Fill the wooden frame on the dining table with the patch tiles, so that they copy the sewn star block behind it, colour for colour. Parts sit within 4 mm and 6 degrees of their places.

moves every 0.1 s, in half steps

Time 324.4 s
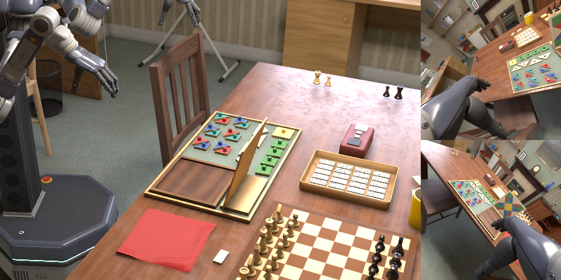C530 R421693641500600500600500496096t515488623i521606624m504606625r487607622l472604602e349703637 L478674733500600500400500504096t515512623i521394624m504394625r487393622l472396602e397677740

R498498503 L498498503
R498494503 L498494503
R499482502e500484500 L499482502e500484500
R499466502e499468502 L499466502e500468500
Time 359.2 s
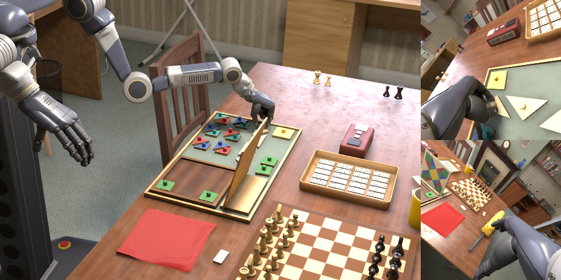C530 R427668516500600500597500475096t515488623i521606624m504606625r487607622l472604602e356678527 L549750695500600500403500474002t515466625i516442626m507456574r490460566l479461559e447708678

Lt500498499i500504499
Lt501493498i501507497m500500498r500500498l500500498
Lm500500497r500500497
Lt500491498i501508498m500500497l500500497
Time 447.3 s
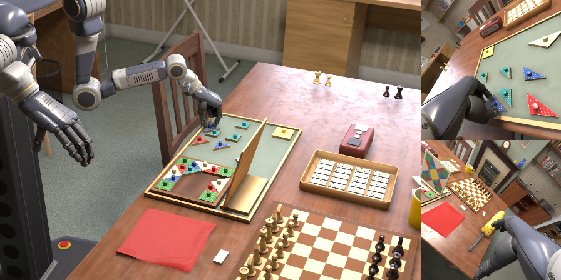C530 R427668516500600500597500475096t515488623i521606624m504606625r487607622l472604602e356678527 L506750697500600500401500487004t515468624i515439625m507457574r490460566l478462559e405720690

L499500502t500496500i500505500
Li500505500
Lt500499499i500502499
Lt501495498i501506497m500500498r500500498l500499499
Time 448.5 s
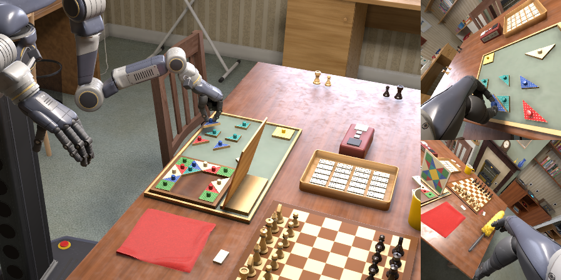C530 R427668516500600500597500475096t515488623i521606624m504606625r487607622l472604602e356678527 L506742691500600500401500487001t515466624i516443625m507456568r490460559l479461554e408720688

L504486421
L504494410
L505498405
L505498405
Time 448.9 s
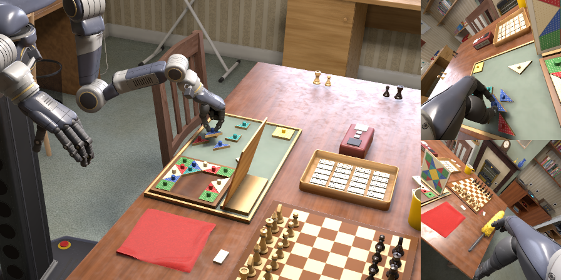C530 R427668516500600500597500475096t515488623i521606624m504606625r487607622l472604602e356678527 L508741670500600500401500487001t515466624i516443625m507456566r490459559l479460554e411720686

L505498405e520496465
L505500405
L503500404500500500500
L504498407
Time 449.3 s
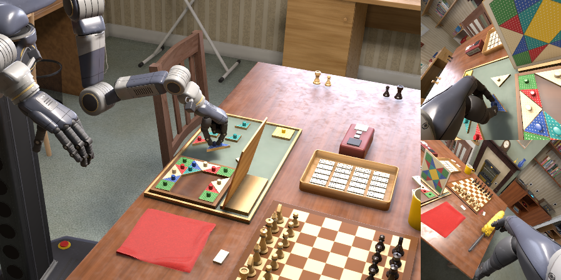C530 R427668516500600500597500475096t515488623i521606624m504606625r487607622l472604602e356678527 L509741649500600500401500487001t515466624i516443625m507456566r490459559l479460554e416718678

L504498407
L505500405
L504500410
L503498416
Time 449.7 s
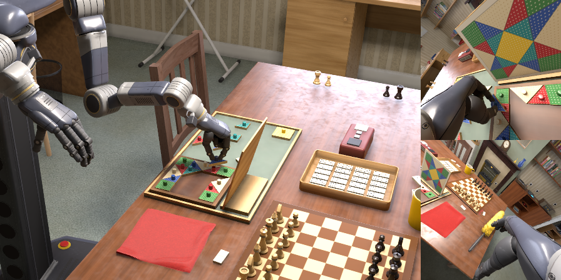C530 R427668516500600500597500475096t515488623i521606624m504606625r487607622l472604602e356678527 L511741628500600500401500487001t515466624i516443625m507456566r490459559l479460554e422715668

L503500430498498499500
L502506453
L501514477
L500520493
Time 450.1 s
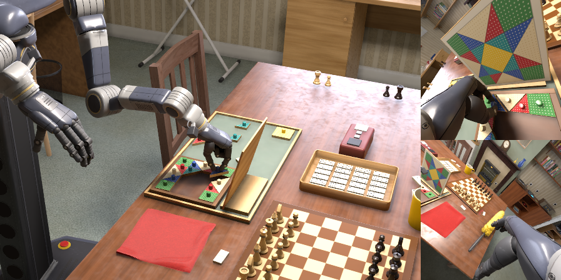C530 R427668516500600500597500475096t515488623i521606624m504606625r487607622l472604602e356678527 L511743619500600500401500486001t515466624i516443625m507456566r490459559l479460554e424712662

L497518501
L498510503
hold
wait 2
L499500504
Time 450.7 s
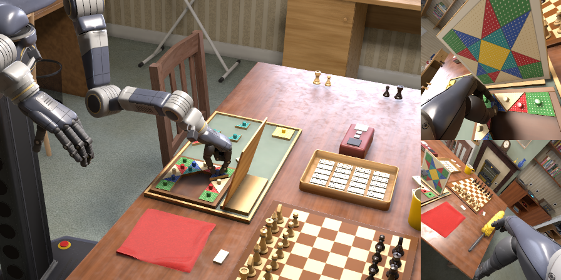C530 R427668516500600500597500475096t515488623i521606624m504606625r487607622l472604602e356678527 L511745619500600500401500486001t515466624i516443625m507456566r490459559l479460554e424713663

L501502506
L499504504
L498508503
L499510502
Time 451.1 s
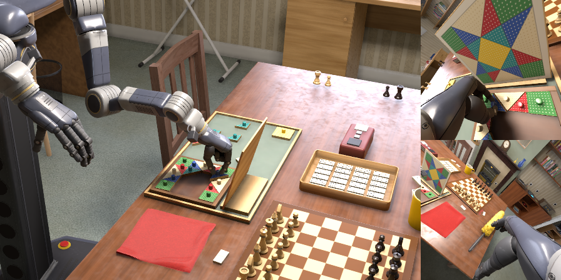C530 R427668516500600500597500475096t515488623i521606624m504606625r487607622l472604602e356678527 L511746619500600500401500486001t515466624i516443625m507456566r490459559l479460554e424713663

L503508502
L505506503
L503504502
hold
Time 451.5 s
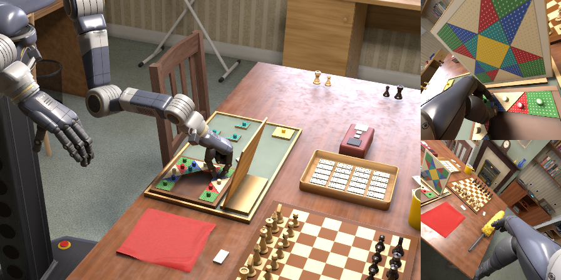C530 R427668516500600500597500475096t515488623i521606624m504606625r487607622l472604602e356678527 L512748619500600500401500486001t515466624i516443625m507456566r490459559l479460554e424713663

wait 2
L499500502t500497499i500503499
Lt500499500i500501500
Lt500502500i500498500
Lt500503500i500497500
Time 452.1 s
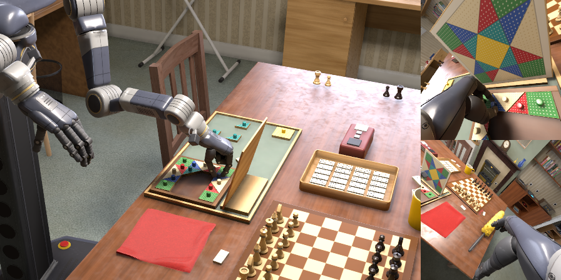C530 R427668516500600500597500475096t515488623i521606624m504606625r487607622l472604602e356678527 L512748619500600500401500486003t515467624i516441625m507456566r490459559l479460554e424713663

L499496502t500504500i499496500
L499494502t500505500i499494500m500500502r500500502l500500502
L498482503t500503500i499494500r500502503l500501503
L499470504t500502500r500502503l501502503
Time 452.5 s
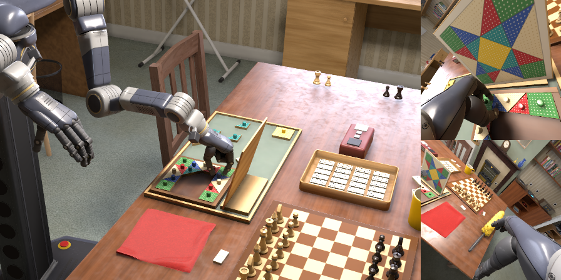C530 R427668516500600500597500475096t515488623i521606624m504606625r487607622l472604602e356678527 L512746619500600500401500486011t515472624i515435625m507456567r491460561l478460556e424713663

L505474511m500500502r500502503l501501503
L513488523502496501500r500500502l500500502
L525496538502494501500m499500502r500500502l500500503
L535498552500494500500m499500502l500500502
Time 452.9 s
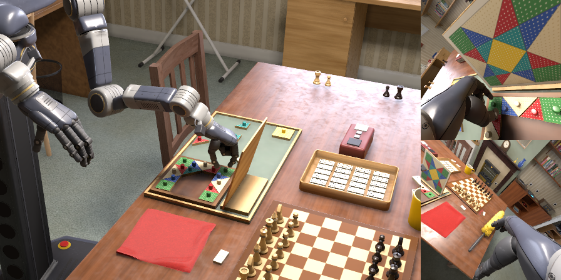C530 R427668516500600500597500475096t515488623i521606624m504606625r487607622l472604602e356678527 L516743625500600501401500483012t515472624i515434625m506456569r491461564l479461559e426712663

L543498562498492499500r500500502
L545498566500492500500m500500502
L545498566500494500500m500500502e517494499
L544500565501494498500m500500502r499499501
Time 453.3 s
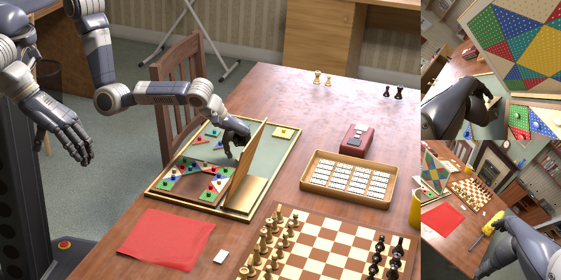C530 R427668516500600500597500475096t515488623i521606624m504606625r487607622l472604602e356678527 L525743637499600500402500478012t515472624i515433625m506457571r491461565l479461560e430711663

L536508555501494498500m500500502
L525516543500494500500m500500502
L513510523m500500502
L503502509
